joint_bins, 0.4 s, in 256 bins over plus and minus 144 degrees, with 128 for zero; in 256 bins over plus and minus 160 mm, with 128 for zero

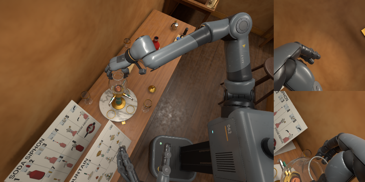R joints -36 137 38 107 105 -39 36, 606 -289 393, 0 0 -100, 99 12 0, 48, tips 17 13 124, 26 77 125, 6 78 125, -14 43 56. L joints 31 49 7 130 -114 49 -77, 477 54 616, 20 -98 7, -98 -20 -2, 96, tips 17 13 122, 29 -106 123, 6 -107 125, -18 -107 121. Torso joints 727. Base. Camera 537 85 1012, -5 -44 -90, -99 -10 10

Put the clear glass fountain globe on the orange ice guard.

127 129 128 128 128 128 128 89 128 128 128 128 128 128 128 128 128 128 128 128 128 128 128 128 128 128 128 255 128 128 128 128 128 128 128 128 128 128 128 128 128 128 128 128
